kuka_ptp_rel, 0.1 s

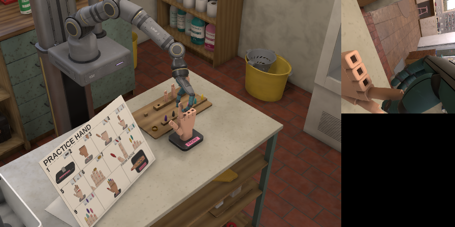R joints -14 49 0 70 -52 39 38, 661 53 189, 1 -47 -88, 100 4 0, 25, tips 13 20 104, 18 58 106, 3 58 106. Torso joints 592. Base. Camera 1618 -879 1251, -57 52 -63, 67 74 0

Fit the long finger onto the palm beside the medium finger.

PTP_REL {A1 -1.58, A2 -2.54, A3 -0.01, A4 2.27, A5 -0.03, A6 1.27, A7 1.02}
GRIP(27.4)
